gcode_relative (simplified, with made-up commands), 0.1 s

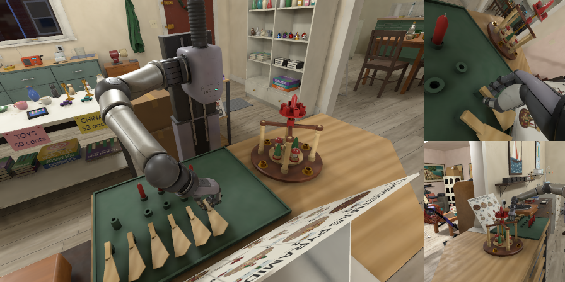R 520 -227 39, 0 0 -100, 0 100 0, 10, tips 13 26 104, 20 49 106, 6 48 106, -9 34 56. Base. Camera 869 -360 485, -76 35 -54, 46 89 -7

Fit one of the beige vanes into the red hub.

G91 G1 X-0.3 Y0.1 Z1.3 A-0.4 B1.0 C0.0 S0.0
M100 (thumb) 0.1 3.3 -1.7
M100 (index) -0.9 -2.3 -0.9
M100 (middle) -0.9 -1.7 -0.7
M100 (ring) 0.0 0.0 -2.1
